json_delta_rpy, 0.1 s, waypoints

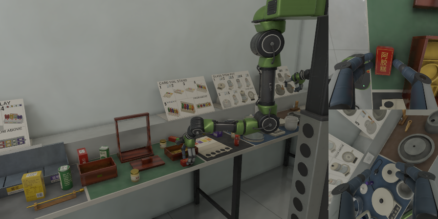R 609 -339 311, 70 -12 -71, -49 -79 -35, 54, tips 0 -36 145, 12 35 146, -12 35 146. L 211 573 30, -3 11 -99, 97 25 0, 43, tips 0 30 146, 12 -30 147, -12 -30 147. Base. Camera -921 849 664, 95 -13 -27, -15 -99 -4

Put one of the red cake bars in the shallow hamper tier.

{"right": {"position": {"x": -0.5, "y": -0.8, "z": -0.7}, "rotation": {"roll": 0.0, "pitch": 0.3, "yaw": 0.2}, "grip": 0.44, "thumb": {"thumb_x": 0.0, "thumb_y": -0.7, "thumb_z": 0.1}, "index": {"index_x": 0.0, "index_y": 0.4, "index_z": -0.2}, "middle": {"middle_x": 0.0, "middle_y": 0.4, "middle_z": -0.2}}, "left": {"position": {"x": 0.0, "y": -0.4, "z": 1.2}, "rotation": {"roll": 0.0, "pitch": -0.2, "yaw": 0.0}, "grip": 0.14, "thumb": {"thumb_x": 0.0, "thumb_y": -7.9, "thumb_z": 0.1}, "index": {"index_x": 0.0, "index_y": 6.8, "index_z": 0.0}, "middle": {"middle_x": 0.0, "middle_y": 6.8, "middle_z": 0.0}}, "base": {"forward": 0.0, "left": -0.1, "turn_left": 0.0}}
